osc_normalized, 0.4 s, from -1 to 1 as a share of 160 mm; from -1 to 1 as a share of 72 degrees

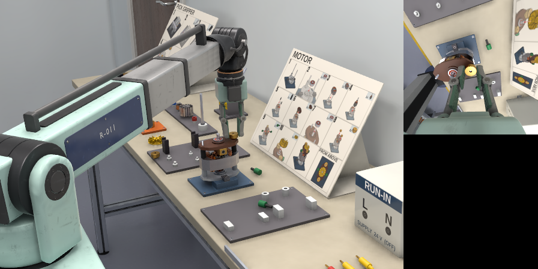R 631 449 130, 0 -1 -100, 97 -23 0, 25. Base. Camera -27 -997 729, 34 87 -36, 92 -39 -6

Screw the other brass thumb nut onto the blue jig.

[0.000, 0.000, 0.000, 0.000, 0.000, 0.029, 0.10, 0.000, 0.000, 0.000]
